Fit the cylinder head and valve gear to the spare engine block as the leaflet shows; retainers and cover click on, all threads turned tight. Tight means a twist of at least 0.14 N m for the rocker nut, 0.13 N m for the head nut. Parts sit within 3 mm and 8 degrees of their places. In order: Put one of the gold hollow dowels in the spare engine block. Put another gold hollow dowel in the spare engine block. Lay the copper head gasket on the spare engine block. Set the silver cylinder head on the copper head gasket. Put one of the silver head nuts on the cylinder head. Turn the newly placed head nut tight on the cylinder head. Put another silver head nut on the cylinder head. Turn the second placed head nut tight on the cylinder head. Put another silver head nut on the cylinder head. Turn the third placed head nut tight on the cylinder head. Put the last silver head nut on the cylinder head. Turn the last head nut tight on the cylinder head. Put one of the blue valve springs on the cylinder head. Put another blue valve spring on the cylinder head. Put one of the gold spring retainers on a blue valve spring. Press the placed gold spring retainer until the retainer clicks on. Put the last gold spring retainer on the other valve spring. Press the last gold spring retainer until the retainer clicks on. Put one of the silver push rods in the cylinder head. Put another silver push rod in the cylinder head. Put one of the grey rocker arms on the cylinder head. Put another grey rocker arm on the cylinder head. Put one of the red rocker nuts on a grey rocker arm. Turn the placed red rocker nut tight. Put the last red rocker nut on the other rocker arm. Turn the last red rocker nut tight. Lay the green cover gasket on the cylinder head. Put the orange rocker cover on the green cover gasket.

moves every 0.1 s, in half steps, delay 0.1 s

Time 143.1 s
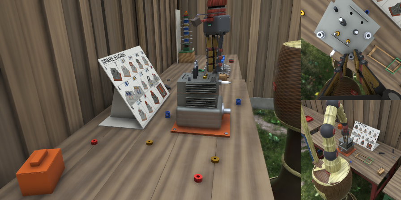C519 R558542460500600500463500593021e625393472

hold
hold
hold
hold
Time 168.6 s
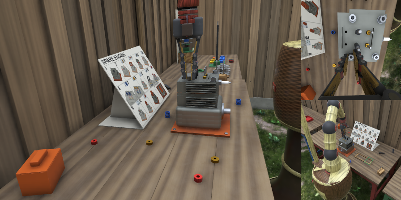C519 R530542441500600500597500477015e607404462

hold
R504500501500544500500
R504500501500588500500
R504500501500606500500
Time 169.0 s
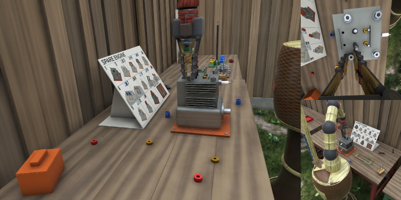C519 R530542441500600500585500448015e607404462

R504500501500608500500
R504500501500608500500
R504500501499608502500
R504500501500608500500
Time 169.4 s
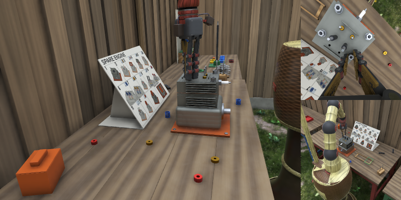C519 R530542441500600500532500405015e607404462

R504500501500608500500
R504500501500610500500
R504500501500610500500
R502500501502608501500
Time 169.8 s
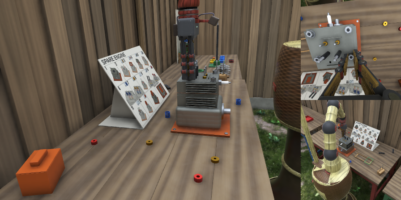C519 R530542441500600500454500411015e607404462

R502500501502608501500
R502500501500608500500
R502500501499608502500
R502498501499608502500
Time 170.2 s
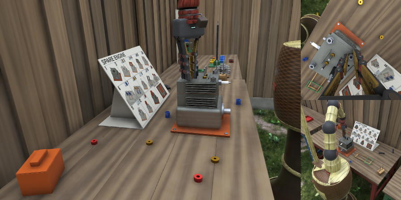C519 R530542440500600500405500470015e607404462

R501498503500610500500
R501498503500610500500
R501498503502608501500
R501498503502608501500
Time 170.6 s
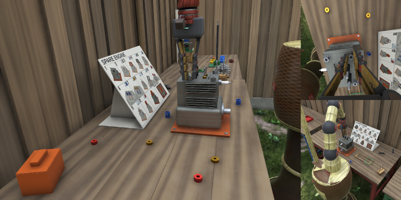C519 R530542440500600500418500557015e607404462

R501498503502600501510
R503498503501564503506
hold
R503498503500504500500
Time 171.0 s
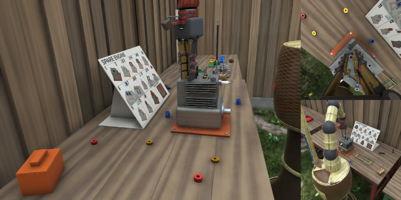C519 R530542440500600500453500588015e607404462

hold
hold
R504496501502492501500
R504496499500454500500
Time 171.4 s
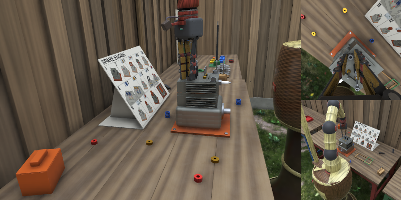C519 R530543441500600500451500587021e607404462

R504496499500412500500
R501496503500392500500
R501496503500388500500
R504496501498388499500
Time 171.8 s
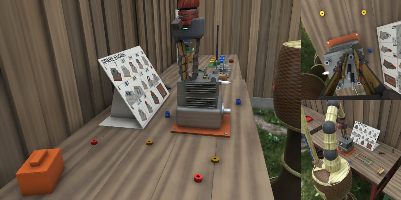C519 R530543440500600501405500532021e607404461

R504496501498388499500
R504494501500388500500
R502494501500388500500
R502496501498388499500
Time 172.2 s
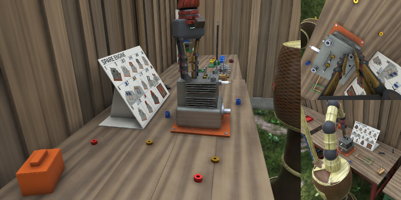C519 R530542440500600501408500461021e607404461

R503498503498388499500
R503496503500388500500
R503494503500388500500
R502496501500388500500
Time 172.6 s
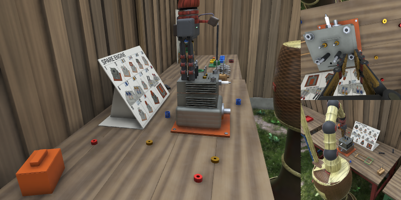C519 R530542441500600500478500403021e607404462

R502496501500388500500
R502496501498388499500
R502496501498388499500
R501496503500388500500
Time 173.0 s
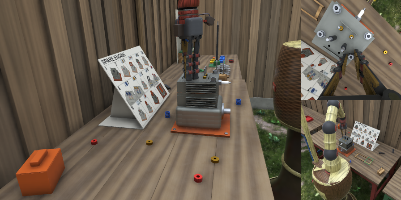C519 R530542441500600500548500413021e607404462

R502496501500388500500
R504496501500388500500
R504496501499396502487
R502496501499434502500
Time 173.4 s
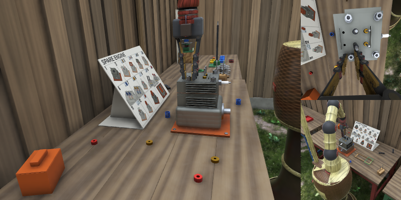C519 R530542441500600500597500477021e607404462

R502496501500476500500
hold
hold
hold
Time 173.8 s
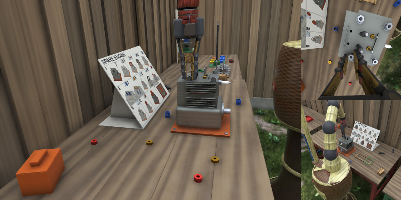C519 R530542441500600500600500496016e607404462

R504496501
hold
hold
hold
R504496501500546500500
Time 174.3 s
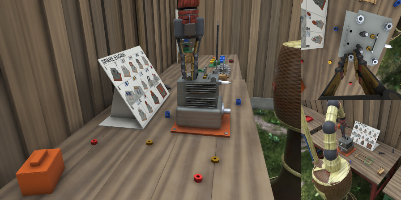C519 R530542441500600500600500496015e607404462

R504496501500594500500
R504496501500612500500
R504496501500612500500
R504496501500612500500
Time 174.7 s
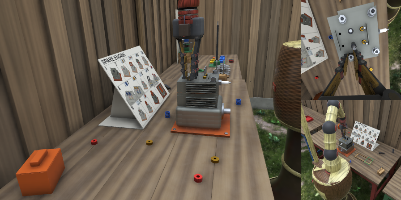C519 R530542441500600500583500445015e607404462

R504496501500612500500
R504496501500612500500
R504496501502612501500
R502496501502612501500
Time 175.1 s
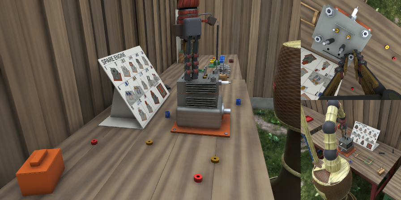C519 R530542441500600500515500401015e607404462

R502496501500612500500
R502496501499612502500
R502496501501612503500
R502496501500612500500
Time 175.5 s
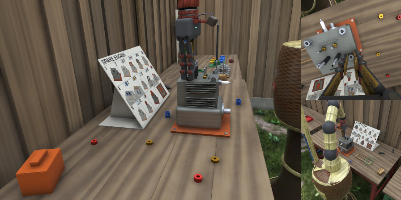C519 R530542440500600500436500423015e607404462

R502496501500612500500
R501496503500612500500
R501496503502612501500
R503496503502612501500
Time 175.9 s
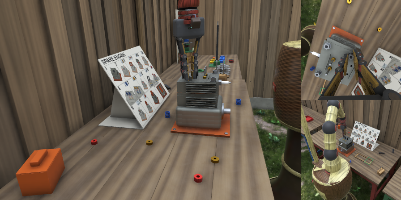C519 R530542440500600500400500495015e607404462

R503496503501612503500
R503496503501612503500
R503496503502606501510
R503496503500566500506
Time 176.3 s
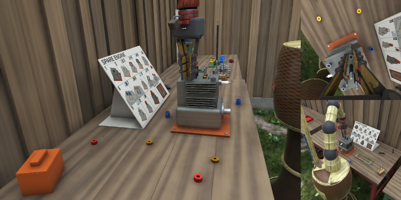C519 R530543440500600500437500578015e607404462

R503496503500524500500
hold
hold
hold
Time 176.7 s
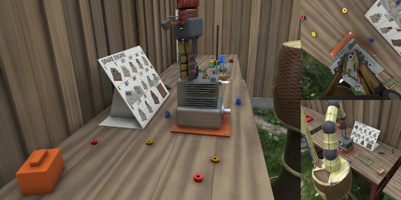C519 R530542441500600500454500589022e607404462

R503496499500492500500
R503496499500452500500
R504496501500412500500
R504496501500392500500
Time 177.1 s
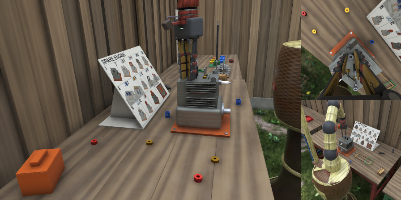C519 R530542440500600500441500581021e607404462

R504496501500388500500
R504496501498388499500
R504496501498388499500
R501496503499388502500
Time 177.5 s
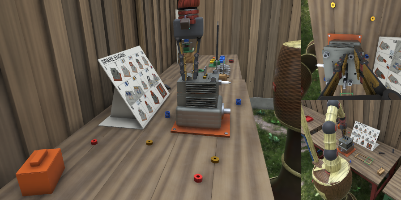C519 R530542440500600500401500512021e607404461

R501496503499388502500
R504496501500388500500
R504496501500388500500
R502496501500388500500
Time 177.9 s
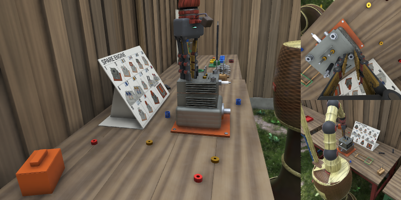C519 R530542440500600500424500435021e607404462

R501496503500388500500
R501496503500388500500
R503496503500388500500
R504496501500388500500
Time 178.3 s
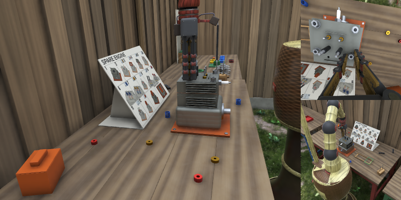C519 R530542441499600500498500400021e607404462

R502496501500388500500
R502496501500388500500
R502498501500388500500
R502496501500388500500
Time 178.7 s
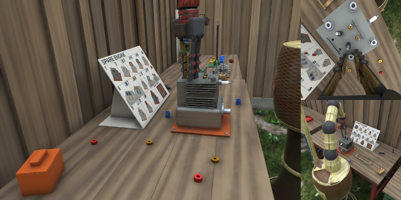C519 R530542441500600500573500432021e607404462

R502496501500396500487
R504496501500434500500
R504496501500476500500
hold
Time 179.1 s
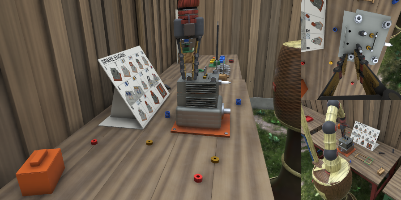C519 R530542441500600500600500494021e607404462

hold
hold
hold
hold
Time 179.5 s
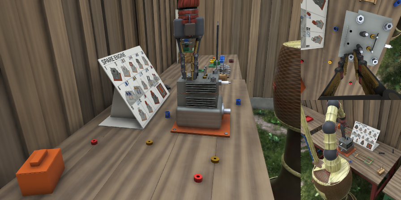C519 R530542441500600500600500496016e607404462

hold
hold
R504496501500546500500
R504496501500592500500
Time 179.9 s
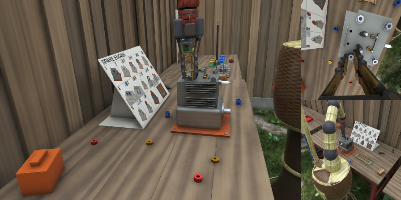C519 R530542441500600500600500492015e607404462

R504496501500610500500
R504496501500612500500
R504496501500612500500
R504496501500612500500
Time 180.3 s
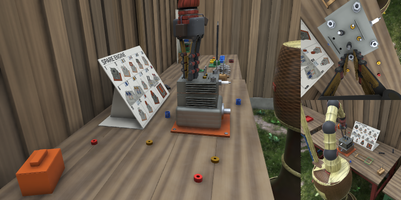C519 R530542441500600500554500416015e607404462

R504496501500612500500
R504496501500612500500
R502496501500612500500
R502496501502612501500
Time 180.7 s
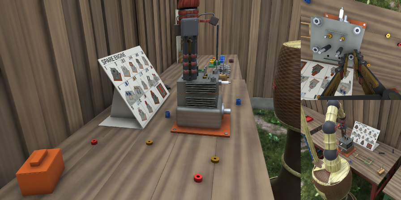C519 R530542440500600500474500404015e607404462

R502496501502612501500
R502496501500612500500
R502496501500614500500
R501496503500614500500
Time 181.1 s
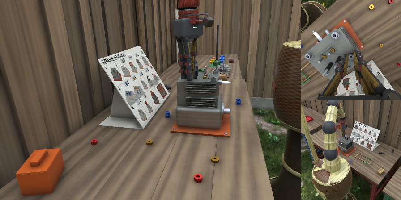C519 R530542440500600500410500455015e607404462

R501496503502612501500
R501496503502612501500
R501496503502612501500
R503496503499612502500
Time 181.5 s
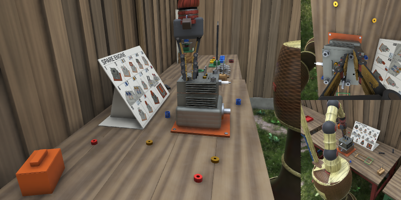C519 R530542440500600500404500527015e607404462

R503496503501612503500
R503496503502604501510
R503496503500566500506
R503496503500524500500
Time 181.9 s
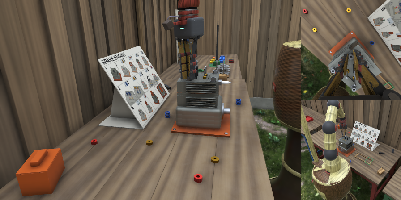C519 R530543440500600500450500586015e607404462

hold
hold
hold
hold
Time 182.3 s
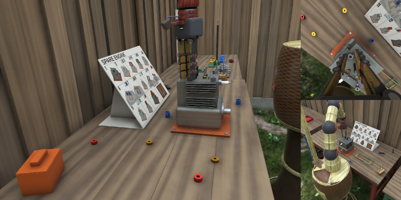C519 R530542441500600500454500589022e607404462

hold
R504496501500492500500
R504496501500454500500
R504496501500412500500
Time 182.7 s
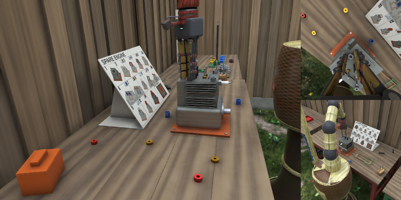C519 R530542441500600500448500585021e607404462

R502496501500392500500
R502496501500388500500
R504496501500388500500
R504496501498388499500
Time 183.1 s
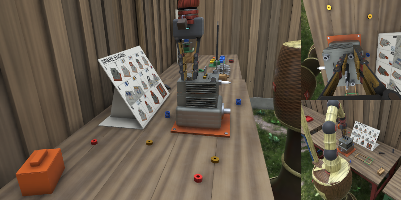C519 R530542440500600500403500523021e607404461

R504496501498388499500
R501496503500388500500
R503496503500388500500
R504496501500388500500
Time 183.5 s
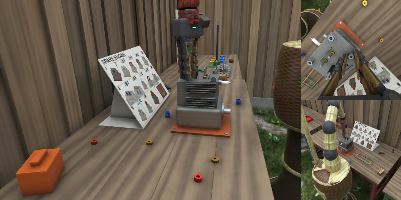C519 R530542441500600500418500443021e607404462

R504496501498388499500
R502496501498388499500
R501496503500388500500
R501496503500388500500
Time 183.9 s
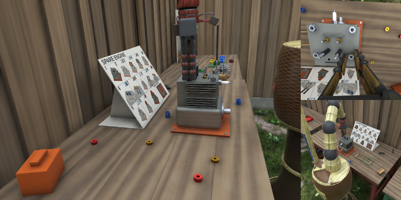C519 R530542441500600500498500400021e607404462

R502496501500388500500
R502496501500388500500
R504496501500388500500
R504496501498388499500
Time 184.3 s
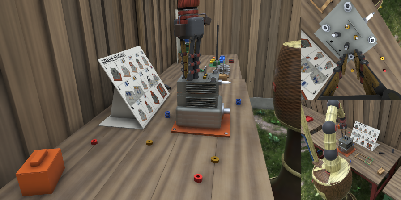C519 R530542441500600500565500424021e607404462

R502496501498388499500
R501496503500396500487
R502496501499434502500
R504496501499476502500
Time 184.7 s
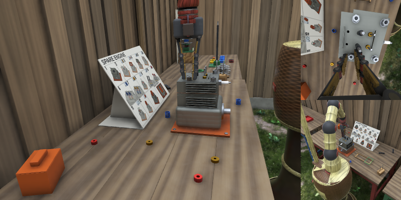C519 R530542441500600500600500495021e607404462

R504496501
hold
hold
hold
